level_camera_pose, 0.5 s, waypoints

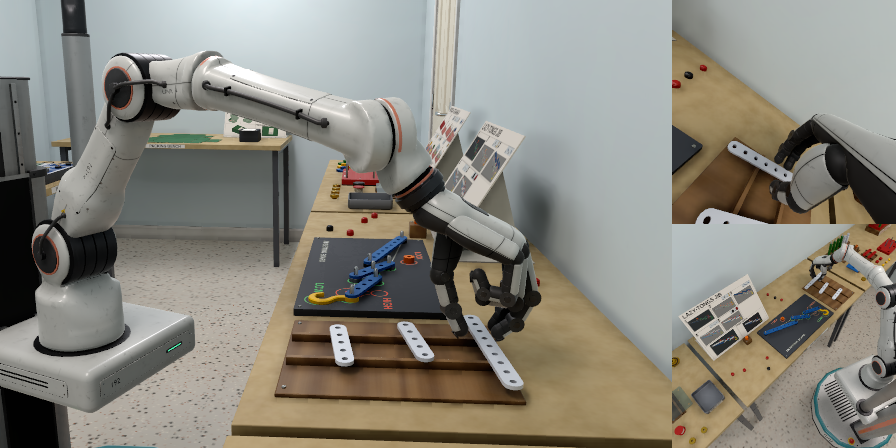R 197 322 775, 4 100 0, 100 -4 -4, 28, tips 21 42 177, 34 91 178, 9 91 178, -14 57 94, -30 55 85. Base. Camera 372, 0 24 97, 100 -1 0
R549580444504600500600496496028t500500500i500500500m500500500r500500500l500500500 B500500500

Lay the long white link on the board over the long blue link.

R554586444505600500600495504028
